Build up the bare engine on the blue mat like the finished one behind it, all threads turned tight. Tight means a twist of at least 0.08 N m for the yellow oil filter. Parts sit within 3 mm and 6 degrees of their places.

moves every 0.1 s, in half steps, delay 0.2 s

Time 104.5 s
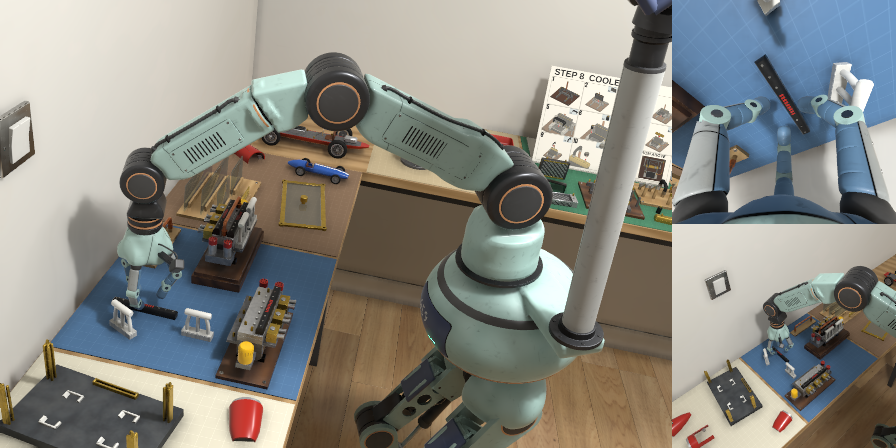C532 R441707500500600500405500468038t500473646i523513647m477514646e515599507

R498524499
R498526499
R500522500
R500512500
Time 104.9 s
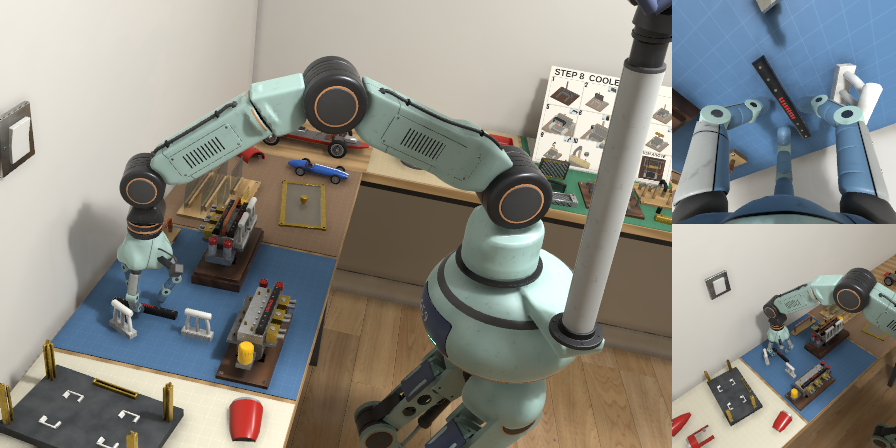C532 R441711500500600500405500468038t500473646i523513647m477514646e514601507

R500504500
hold
Rt500505500i495497500m504498500
hold
Rt500505500
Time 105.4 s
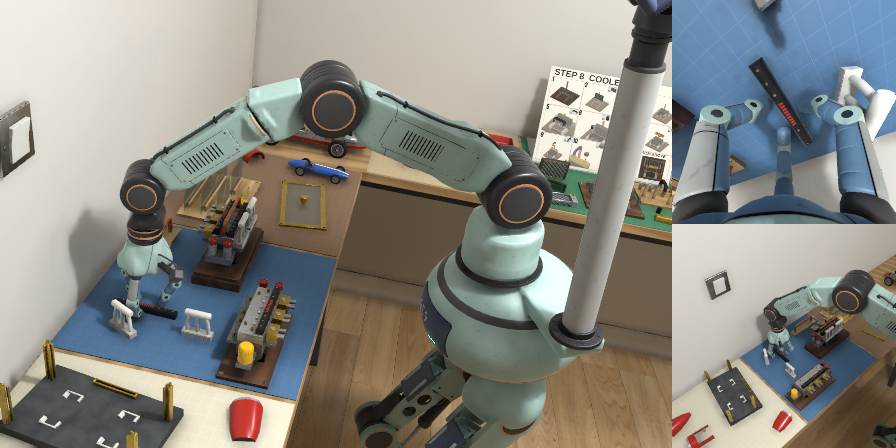C532 R441713500500600500405500468036t500474646i522513647m477513646e514602506

Rt500505500i495497500m504498500
Rt500505500i495497500m504498500
Rt500505500i495497500m504498500
Rt500505500i500500499m504497500
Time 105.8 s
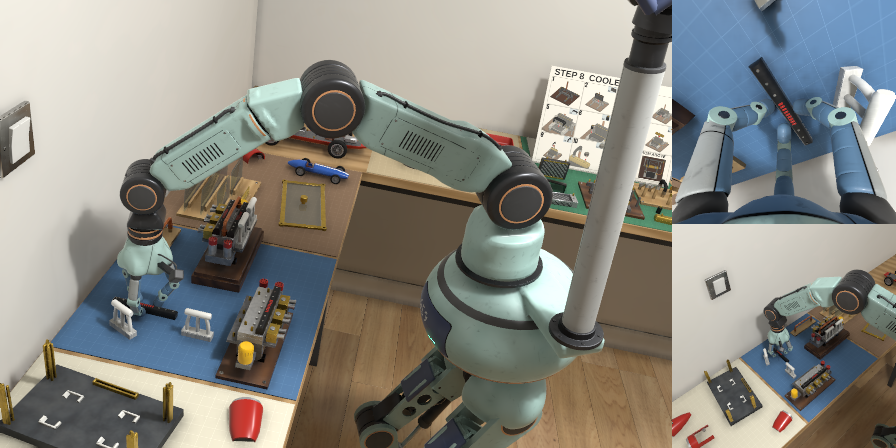C532 R441713500500600500405500468024t500481647i517510647m482511646e514602506

Rt500505500i500500499m504497500
Rt500505500m504497500
Rt500500499m504498500
Rt500499500m505498500
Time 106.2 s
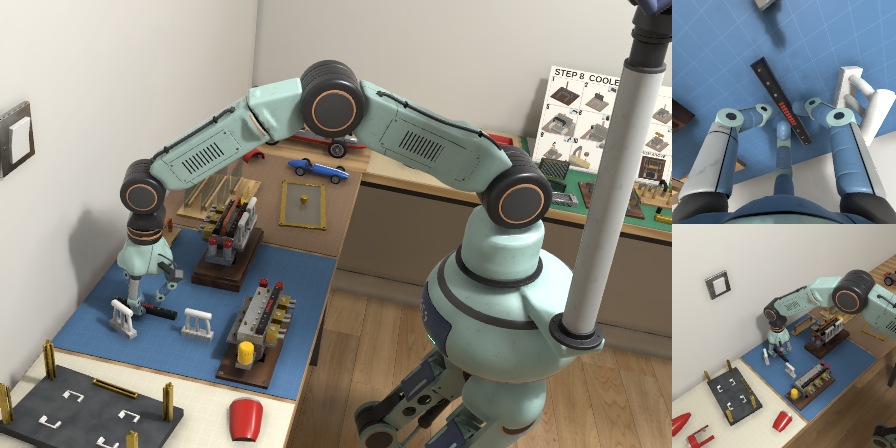C532 R441713500500600500405500468018t500486647i517510647m486508647e514602507

Rm505498500
Rt500499500m505497500
Rm506497500
Ri499500500m507497499
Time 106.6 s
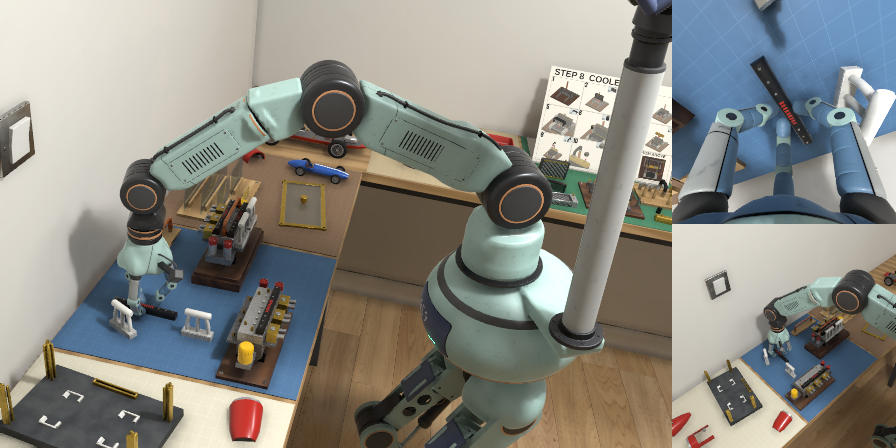C532 R441713500500600500405500468016t500485647i518510647m489506648e514602506

Rt500501499i498499499m504499498
Rt500505498i493496497m507497495
Rt500508497i488494495m511495493
Rt500509496i486493493m513494492
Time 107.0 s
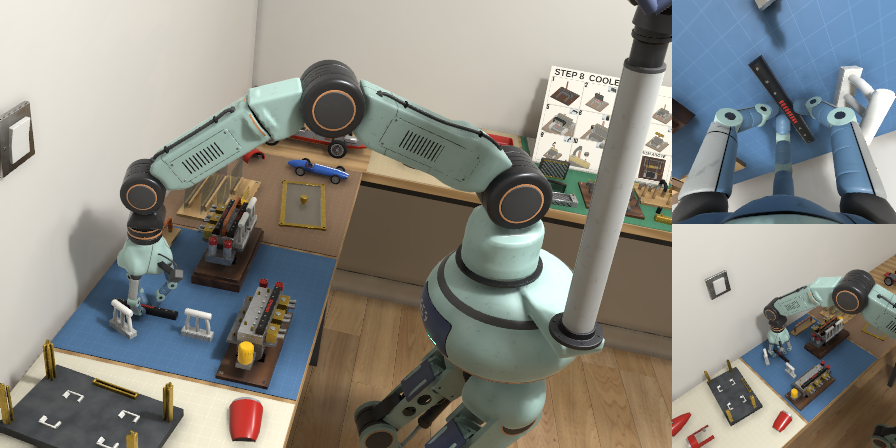C532 R441713500500600500405500468013t500486646i518510647m492503647e514602506

hold
Rm511497494
hold
hold
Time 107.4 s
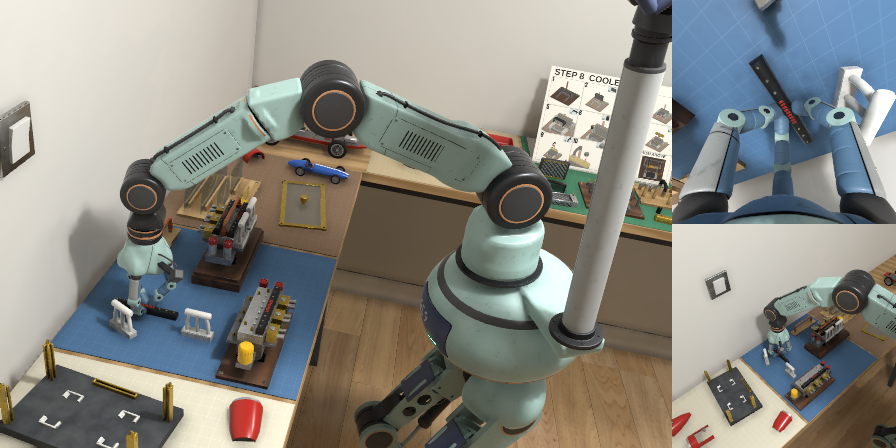C532 R441713500500600500405500468008t500489645i517509646m494500645e514602507

R500486500
R500470500
R503450499500504500500
R509436499500510500500
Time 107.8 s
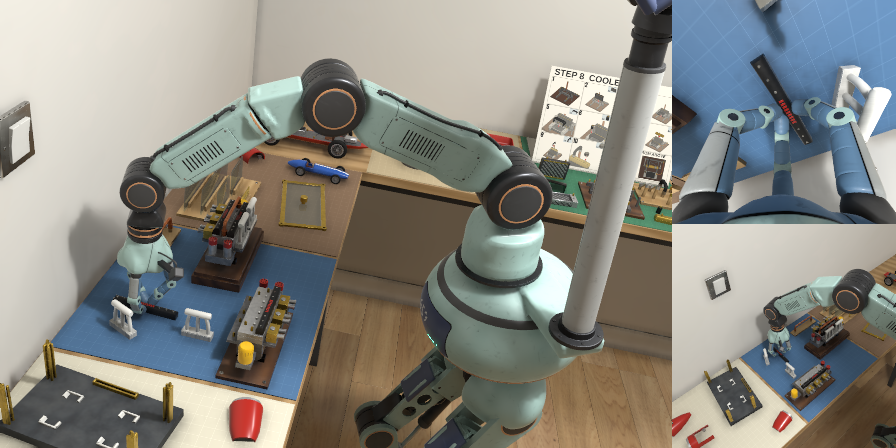C532 R440710500500600500405500468008t500489645i517509646m494500645e514600507

R517438495500522500500
R524448491500532500500
R533462490500536500500
R540468489498538499500
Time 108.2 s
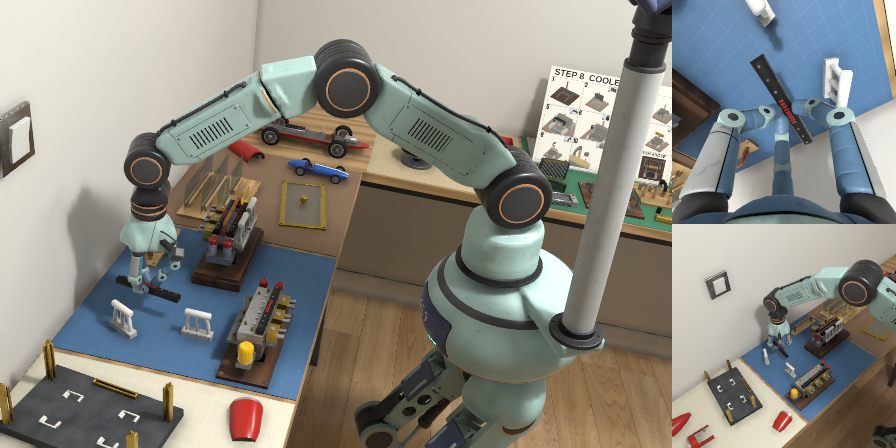C532 R444698499500600500402500483008t500489645i517509646m494500645e519591506

R545478486498538499500
R548482485501538498500
R548486485501536498500
R548488485498536499500
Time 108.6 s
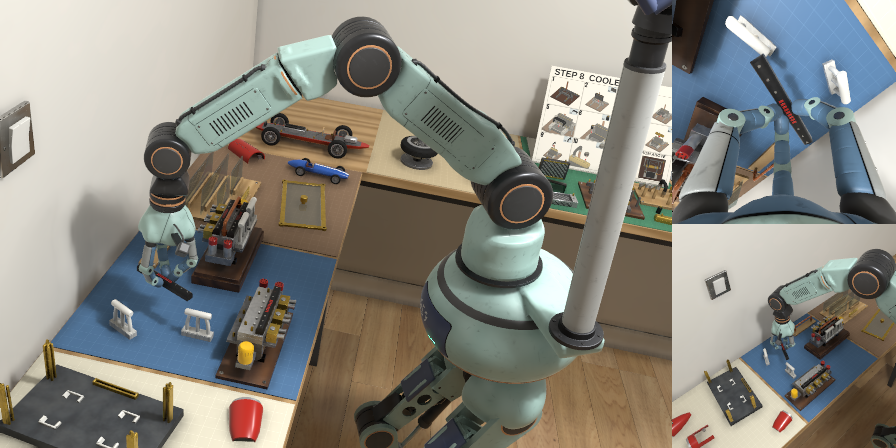C532 R453692496500600500401500511008t500489645i517509646m494500645e526581505

R548488485498538499500
R550488486500538500500
R547488487501536498500
R548488485501536498500
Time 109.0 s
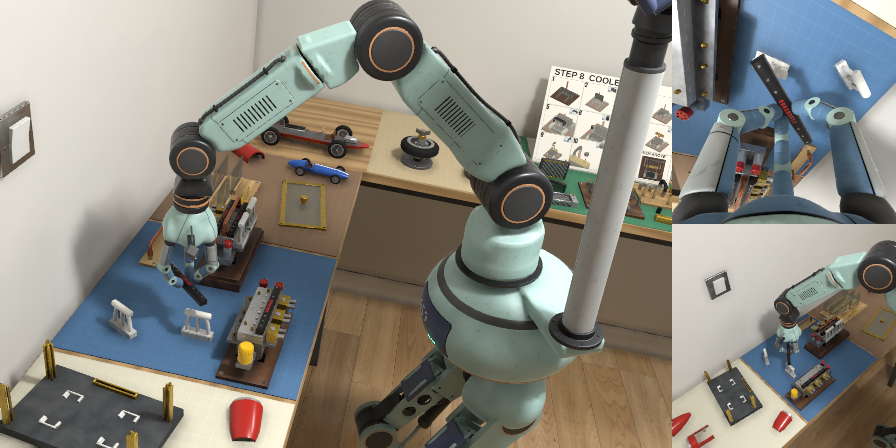C532 R464690493499600500408499539008t500489645i517509646m494500645e532573504

R548488485498538499500
R550488486498538499500
R550488486500536500500
R550488484500538500500
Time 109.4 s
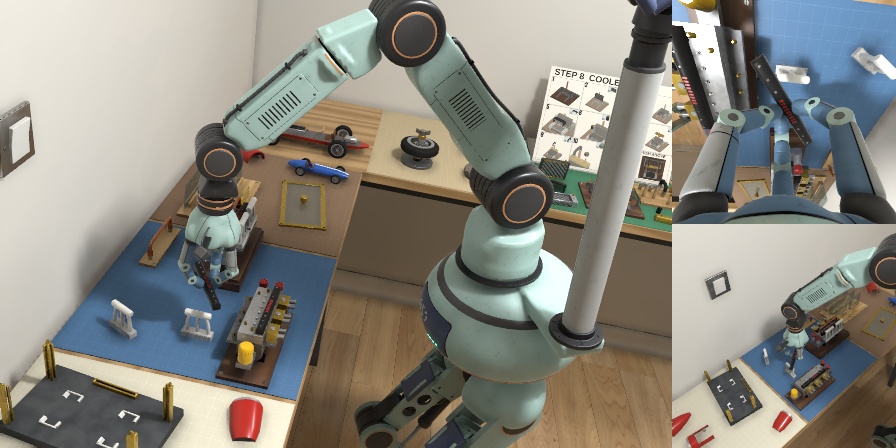C532 R474687489500600500422500562008t500489645i517509646m494500645e539567503

R548488485500538500500
R550488486499538497500
R550490486499538497500
R547494487500536500500
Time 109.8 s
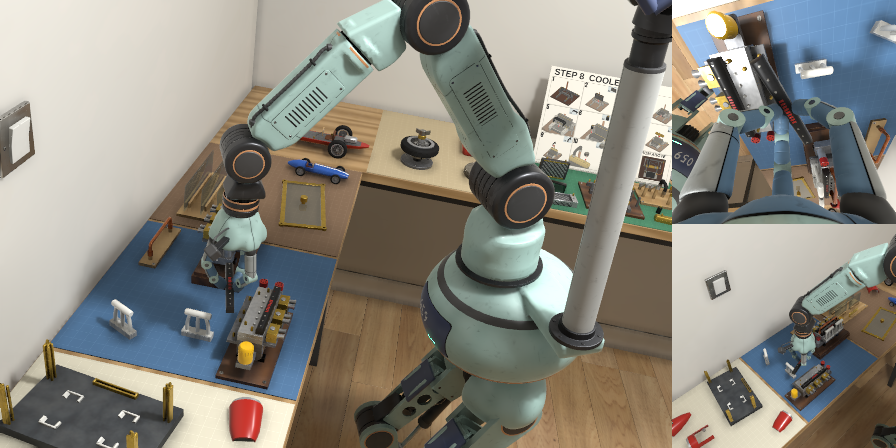C532 R485684486500600500442500582008t500489645i517509646m494500645e546561502

R536506487500532500500
R524518491501526498500
R512522496499516497500
R504518499
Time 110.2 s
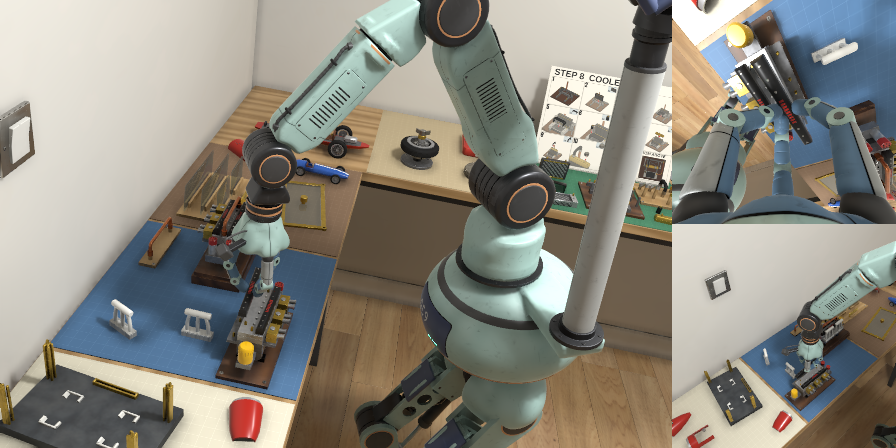C532 R493686484500600500464500593008t500489645i517509646m494500645e550559502

R500512500
R500506500
hold
hold
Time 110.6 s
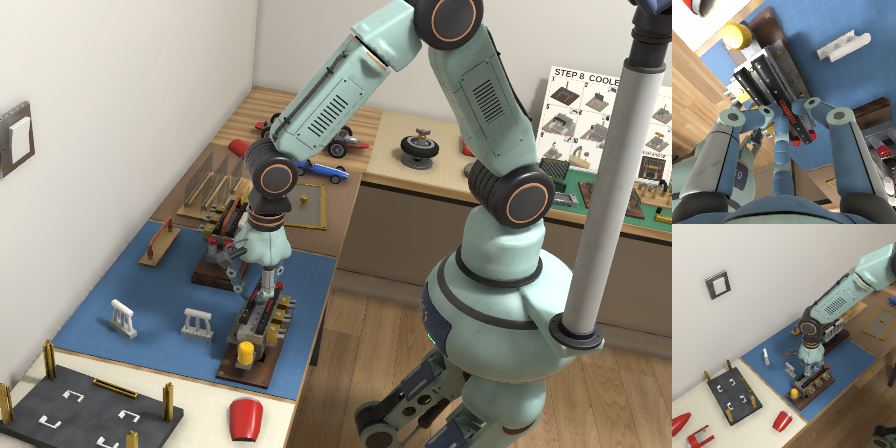C532 R493688483501600500466501594008t500489645i517509646m494500645e548560501

R499504502501496503500
R499508502501494503500
R500510500500496500500
R498510499
R498510499
